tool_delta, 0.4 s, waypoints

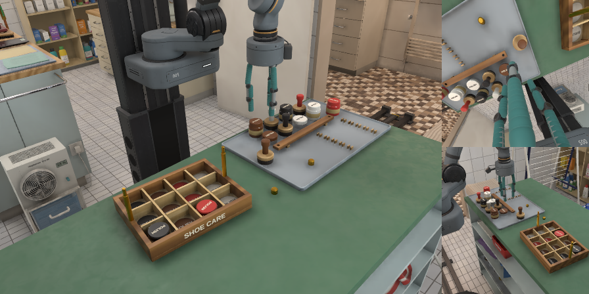R 105 452 942, 0 100 0, -53 0 -85, 61. Base. Camera 602, -3 53 85, 100 5 0

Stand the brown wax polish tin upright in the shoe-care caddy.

R503461568500500494500 B500501500
